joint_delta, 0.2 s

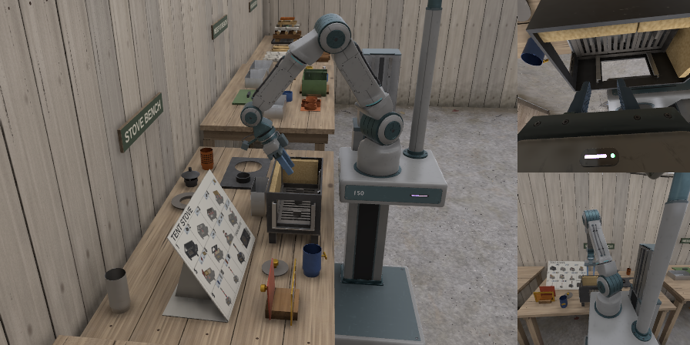R joints 57 27 -21 117 16 71 1, 174 -302 918, -1 55 -83, -100 0 1, 42. Torso joints 487. Base. Camera 1687 -197 1625, -89 -12 -43, -13 99 -2

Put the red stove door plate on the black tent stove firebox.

R452528529452542502558500 B500500500
